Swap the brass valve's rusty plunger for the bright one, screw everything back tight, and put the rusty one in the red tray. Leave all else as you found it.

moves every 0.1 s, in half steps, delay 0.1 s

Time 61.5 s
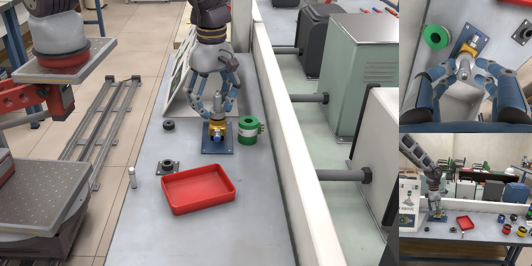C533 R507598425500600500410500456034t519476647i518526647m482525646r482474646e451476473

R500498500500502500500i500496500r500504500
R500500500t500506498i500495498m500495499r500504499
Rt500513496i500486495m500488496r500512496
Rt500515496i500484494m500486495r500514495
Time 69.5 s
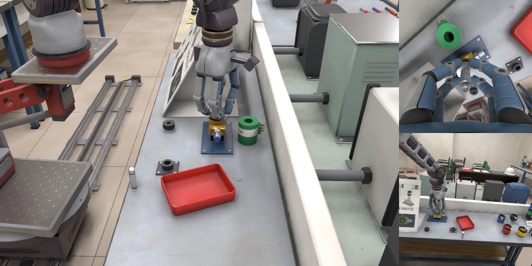C533 R509598421500600500452500412010t519487646i518514646m482512645r482487646e452478471

R498498499500388500500t500506498i500490496m500491497r500509497
R500500500500386500500
R499500502500386500500
R499500502499388502500t499505498i500491497m500493497r500508497
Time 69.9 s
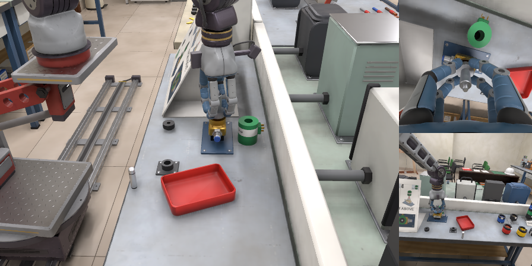C533 R509598421500600500534500406010t519488646i518514646m482512646r482487646e452478471

R500500500497392501500t499503499i500493498m500495498r500506498
R500500500500412500500t499502499i500494498m500496499r500503499
R500498500500436500500t499501499i501495498m501497499r501502499
R500498500500466500500i501496498m501497499
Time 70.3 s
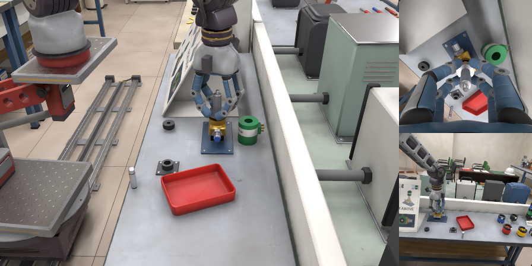C533 R509598421500600500590500457011t519487646i518514646m482512646r482487646e452478471

R499494502r501502499
R499492502t499505498i501492497m501493497r501506497
R500492500500500500500t499507497i501489495m501490495r501509496
Rr501510496
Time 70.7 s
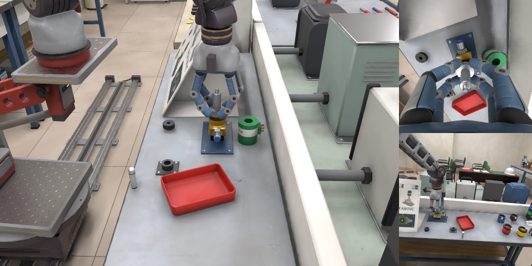C533 R509597421500600500596500471012t519486646i518514645m482513646r482487646e452477471

Rm501491496
Ri501490496m501492497
Rm501492497
R500498500
R500488500
